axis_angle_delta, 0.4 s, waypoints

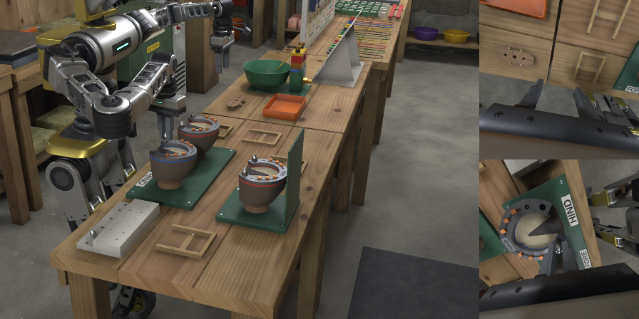R 289 -117 1010, 0 0 -100, -98 20 0, 13. L 300 390 1063, 0 0 -100, -7 -100 0, 60. Base. Camera 864 -1457 1653, -23 87 -44, 96 27 2

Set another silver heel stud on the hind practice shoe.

right position: 0.0 0.0 -0.4; rotation: 0.00 0.00 -1.00 13.2; gripper: 0.0
left position: 0.0 0.0 0.0
base: 0.0 0.0 0.0
